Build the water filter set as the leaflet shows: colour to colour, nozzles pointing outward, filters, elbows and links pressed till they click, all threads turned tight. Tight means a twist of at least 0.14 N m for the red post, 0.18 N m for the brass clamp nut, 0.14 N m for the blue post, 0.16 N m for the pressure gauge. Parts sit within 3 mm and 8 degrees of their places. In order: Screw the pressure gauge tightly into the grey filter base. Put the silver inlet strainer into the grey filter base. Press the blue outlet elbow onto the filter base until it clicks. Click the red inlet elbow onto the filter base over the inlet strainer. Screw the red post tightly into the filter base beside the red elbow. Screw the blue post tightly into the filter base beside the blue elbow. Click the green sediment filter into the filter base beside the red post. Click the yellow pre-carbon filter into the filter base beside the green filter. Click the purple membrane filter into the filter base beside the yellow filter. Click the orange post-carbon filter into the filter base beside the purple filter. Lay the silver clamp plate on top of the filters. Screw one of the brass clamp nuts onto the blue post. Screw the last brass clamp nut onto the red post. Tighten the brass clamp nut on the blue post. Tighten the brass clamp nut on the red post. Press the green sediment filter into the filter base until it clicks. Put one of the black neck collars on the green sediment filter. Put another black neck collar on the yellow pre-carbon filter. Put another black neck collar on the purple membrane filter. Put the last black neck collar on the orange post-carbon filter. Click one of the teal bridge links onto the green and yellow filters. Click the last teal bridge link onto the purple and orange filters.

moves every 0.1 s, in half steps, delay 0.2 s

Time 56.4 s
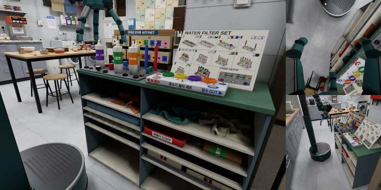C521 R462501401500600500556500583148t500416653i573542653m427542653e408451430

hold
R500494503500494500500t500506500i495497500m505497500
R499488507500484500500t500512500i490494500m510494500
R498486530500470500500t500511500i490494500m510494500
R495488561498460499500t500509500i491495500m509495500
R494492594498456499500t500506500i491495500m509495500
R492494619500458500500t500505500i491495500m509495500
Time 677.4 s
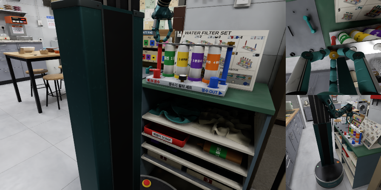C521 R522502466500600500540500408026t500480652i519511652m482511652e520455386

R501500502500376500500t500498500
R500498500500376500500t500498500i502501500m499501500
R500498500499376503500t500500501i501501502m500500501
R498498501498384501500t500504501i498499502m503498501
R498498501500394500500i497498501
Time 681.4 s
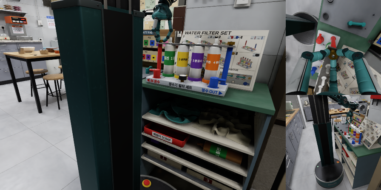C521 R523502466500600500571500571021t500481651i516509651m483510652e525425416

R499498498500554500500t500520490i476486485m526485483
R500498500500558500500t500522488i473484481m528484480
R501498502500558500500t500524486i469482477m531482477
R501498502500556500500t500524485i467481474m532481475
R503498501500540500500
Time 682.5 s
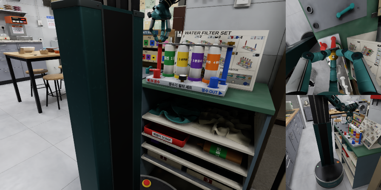C521 R522502467500600500599500517019t500483650i514508651m482510652e527439405

R502500496500502500500t500499500i501501500
Rt500499499i501501499m499501499
Rt500498499i501501499m498501499
Rt500497499i502501499m497502500
Rm498501500
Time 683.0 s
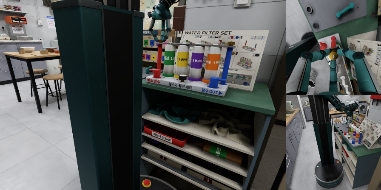C521 R523501466500600500599500516025t500480651i518510652m480511652e527439405

hold
Rt500501500
Rt500500502i499499502m503498501
Rt500500502
Rt500501501i498499501m503498500
Rt500504501i496497500m505497500
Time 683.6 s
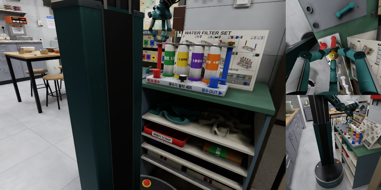C521 R523502466500600500599500516029t500478651i519511652m479512652e527440405

R500500500500508500500i495497500
R499500498500520500500t500502500i499500500m502499500
R499500498500530500500t500510495i486492492m514492492
R499500498500534500500t500520488i474485482m526485482
R499500498500528500500t500520489i473485482m526485482
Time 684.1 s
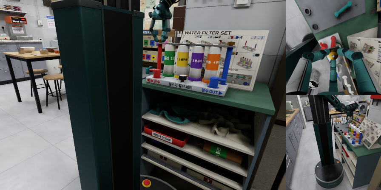C521 R523502466500600500600500507024t500480653i518510653m482510653e527441403

Rt500522487i472484480m528484480
Rt500525485i470482477m530483478
Rt500527483i467481474m532481475
hold
Rt500514493i482489490m518490490
Rt500500501i500500501m500500501
Rt500499500i501500500m499500500
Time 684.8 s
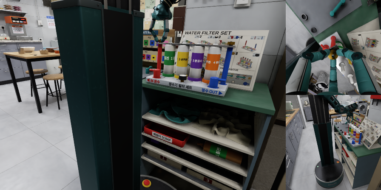C521 R523502466500600500600500491020t500481651i515509651m484509651e526444400

Rt500499500i501501500m499501500
Rt500498499i501501499m499501499
R498500501t500497500i501501499m499501499
Rt500496500i504502499m496502499
Ri505503500m495503500
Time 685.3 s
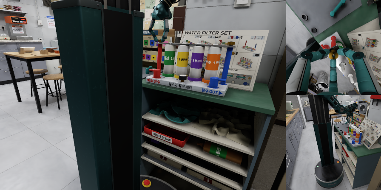C521 R523502466500600500600500491027t500478652i519511652m481511652e526444400

Rt500498500i504502500
R500500500500486500500m498501501
R502500499500462500500t500499501
R501498502500442500500
R500500500500436500500t500499500
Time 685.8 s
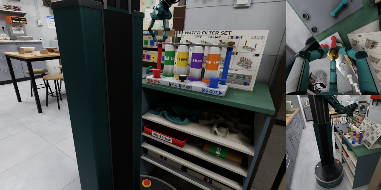C521 R522502466500600500600500498036t500475652i523513652m477514652e526443401

R498500501500450500500i500500501
R499500498500474500500
R499498498
hold
hold
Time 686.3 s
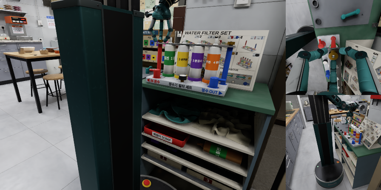C521 R522502466500600500593500537037t500473652i523514653m477513653e527435408

hold
hold
hold
Rt500504500i495497500m504497500
hold
Rt500504500i495497499m505497500
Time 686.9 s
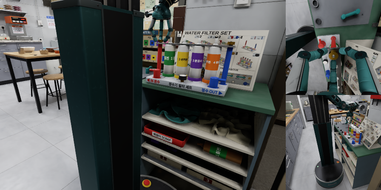C521 R522502466500600500593500537037t500473652i523513653m477513653e527435408

Rt500504500i495497499m505497500
Rt500504500i495497500m505497500
Rt500504500i498499500m501500500
R500500500t500504498i494496497m508496496
R500500500500504500500t500515492i480488487m521488487
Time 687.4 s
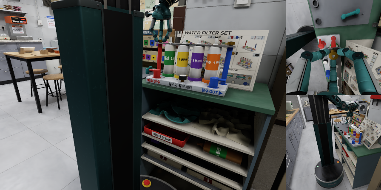C521 R523502466500600500593500537024t500480653i517510653m482510653e527435408

R500500500500526500500t500525485i469482476m533481476
R500500500500548500500t500527484i466480473m535480473
R502498499500560500500m535480473
R501498497500564500500t500525485i468482475
R499498496500564500500
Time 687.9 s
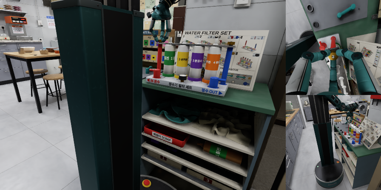C521 R522502467500600500599500515019t500483651i514508651m483510652e527439405

R499498496501560502500
R499498496501540502500
hold
R497498495500506500500
Ri468483476m536479472
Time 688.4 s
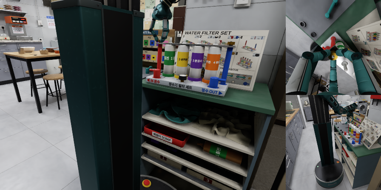C521 R523502467500600500596500472020t500483651i514508651m482510653e526447397

Ri468483476m536479471
R499498498500500500500i468483475
Ri468483475
Ri468484476
Ri468484476
R499500498500500500500i468484476
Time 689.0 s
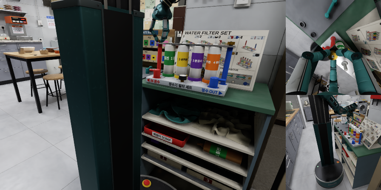C521 R523502467500600500596500472020t500482651i514508651m483510653e526447397

Ri468484476
Ri468484476
Ri468484476
Rt500524486i469485477m535480473
Rt500512494i484492491m518489490
R498498497500504500500t500499500i499500500m501500500
R497498495500506500500i501500500m499500500
Rt500499500i501501500m499501500
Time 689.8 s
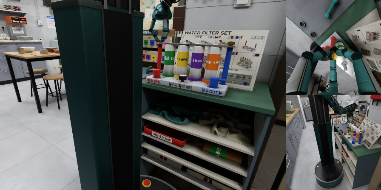C521 R523502467500600500596500473021t500481651i515508651m482510653e526446397

Rt500499499i501500499m498501499
Rt500497500i501501499m497502500
Rt500497500i501501499m497502500
R500500500t500499500
hold
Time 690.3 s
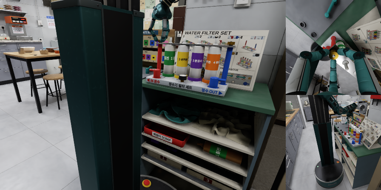C521 R522502466500600500595500470029t500478651i519511652m479512653e526447396

hold
R500500500500506500500
R500500500500540500500
R500500500500578500500
R499500498500598500500t500498501i502501501m499500500
R499500498500600500500t500499501i500500501m503498499
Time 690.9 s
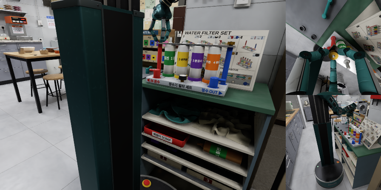C521 R523502466500600499588500453031t500478651i519511651m478513653e525448395

R499500498502600499500t500502501i498499501m505497499
R500500500502594499500t500503501i497498501m505497500
R498500501500560500500t500504500i496498500m504498500
R498500501500524500500t500504500i496497500m501499500
Rt500501500i498499499m502499499
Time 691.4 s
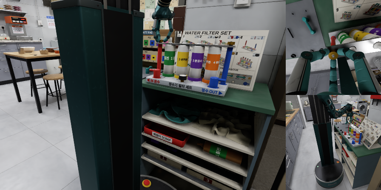C521 R523502466500600500521500402026t500479652i518511653m482511653e519456385

Rt500515493i479488488m520488489
R499500498t500529482i464479470m536479471
R499500498500494500500t500533477i460477463m540477464
R500498500500474500500t500527484i465480472m533481474
R502498499500450500500t500525485m532482475
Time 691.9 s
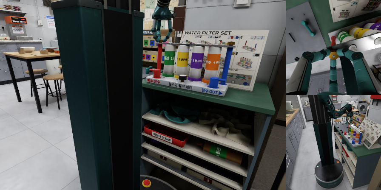C521 R522502466500600500517500402020t500482651i516509652m485509651e519456384

R502498499500436500500t500526484i463479470m533481473
R503498501500432500500t500530481i459477464m537479468
R503498501501432502500t500533477i456475458m540478463
R503498501501432502500t500534476i455474455m541477460
R503498501500432500500m541477460
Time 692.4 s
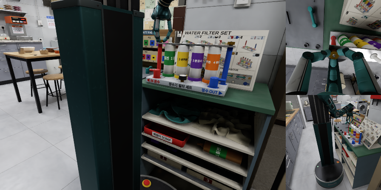C521 R522502466501600500560499420019t500483651i517510652m486508651e521454387

R504498502500432500500i456474456m541478460
R502496503498432501500
R502496503498432501500
R502498503501432502500m541478461
R502498503501434502500m541478461
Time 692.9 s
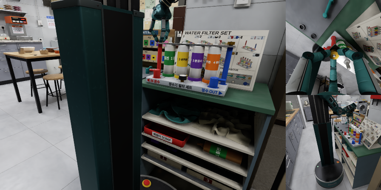C521 R522502466501600500595499468019t500484651i517510652m486508651e525448395

R502496503500434500500m541478461
R501498504499432498500m541478461
R501498504498432501500m541478461
R501496504498438501500t500526484i463479470m534482473
R499498506500460500500t500510495i485492493m513493493
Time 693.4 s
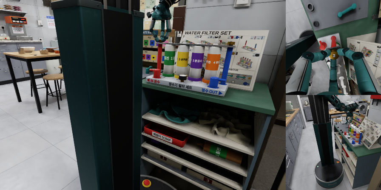C521 R523502466500600500596500528019t500484650i517510652m486508651e527439405

R498498504t500499500i500500501m500500501
R498498504500496500500t500499500i501500500m499500500
Rt500499499i501501499m499500499
Rt500499500i501501499m499500499
Rt500496500i504502499m497502499
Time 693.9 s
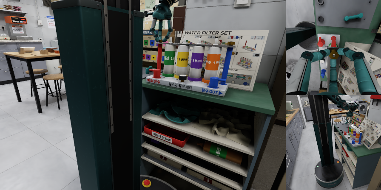C521 R523502466500600500587500550024t500481651i519511653m483510652e526433411

Rt500493501i504502500m496503500
Rt500493501m495503500
R502500499500506500500i502501501m496503501
R502500499500540500500t500492501i506504501m493504501
R502500499500574500500t500488500i511506500m489506500
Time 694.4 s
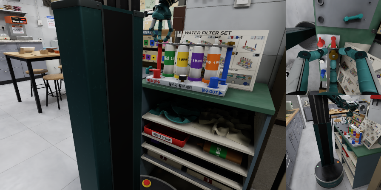C521 R522502466500600500587500550036t500474652i523513652m477513652e526432411

R502500496500592500500t500484500i515508500m485508500
R501500494500596500500t500488500m487507500
R501500494500598500500i507504500m493504500
R501500494500590500500
R501500494500556500500
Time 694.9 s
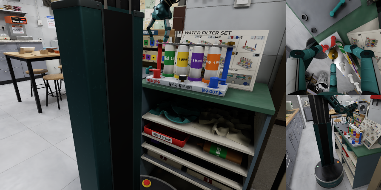C521 R523502466500600500598500482070t500456652i537521653m462522652e526444400

R503500493500522500500
R505500494
R507500493
R506500491
R506502491
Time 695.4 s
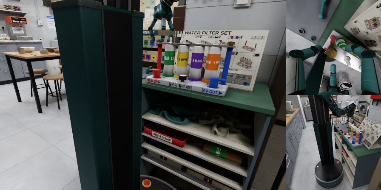C521 R524501464500600500586500449073t500455652i539522653m461523652e525451392

R504510495
R502516499
R500518500
R500514500
hold
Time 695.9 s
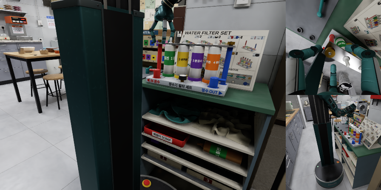C521 R525504463500600500586500450073t500455652i539522653m461523652e525452390

hold
hold
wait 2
R498500497
R495500493
hold
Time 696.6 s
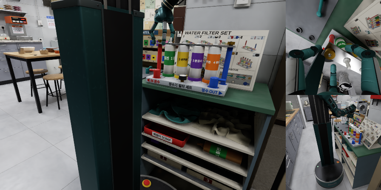C521 R525505463500600500586500450073t500455652i539522653m461523652e525452390

R498500497
R498500497
R498500497
hold
hold
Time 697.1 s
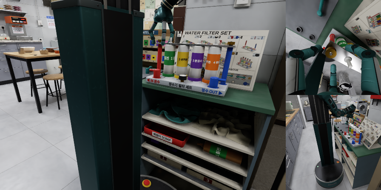C521 R524505462500600500587500450074t500455652i539523653m461523652e525452389

R499500498
hold
hold
hold
Ri499499499
hold
hold
R499500498i498499500
hold
hold
R499500498
hold
Ri497498500
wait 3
R498500497
hold
Ri497498500
hold
